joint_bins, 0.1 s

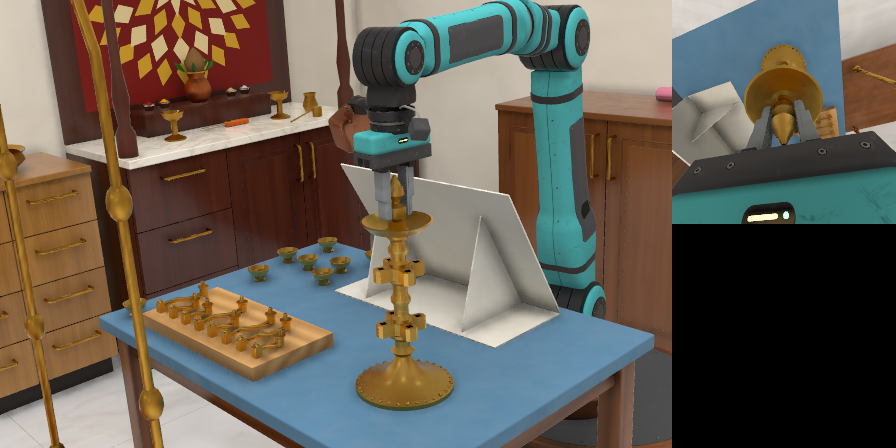R joints -35 3 88 0 88 105, 582 357 294, 0 0 -100, 94 33 0, 29. Base. Camera 1002 1487 642, -27 -92 -29, -95 30 -7

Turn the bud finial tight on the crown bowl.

128 128 128 128 128 169 1 128 128 128
